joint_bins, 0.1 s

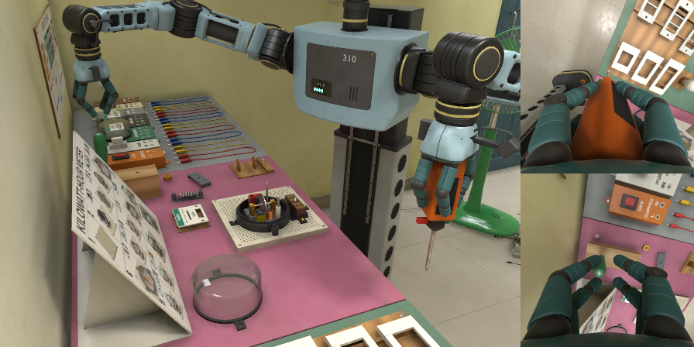R joints 124 55 -125 66 -76 96 20, 524 -466 255, -4 -10 -99, -97 26 1, 16, tips 18 -16 131, 19 16 131, -19 16 131, -19 -16 131. L joints 101 77 -82 102 -84 107 22, 432 393 258, 0 0 -100, 100 -9 0, 19, tips 19 17 130, 19 -18 130, -19 -17 130, -19 17 130. Torso joints 675. Base. Camera 1070 581 612, -67 -59 -45, -66 75 -1

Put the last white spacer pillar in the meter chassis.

114 129 132 122 124 118 125 36 128 128 128 128 128 128 128 128 128 128 128 128 128 128 128 128 128 128 128 10 128 128 128 128 128 128 128 128 128 128 128 128 128 128 128 128
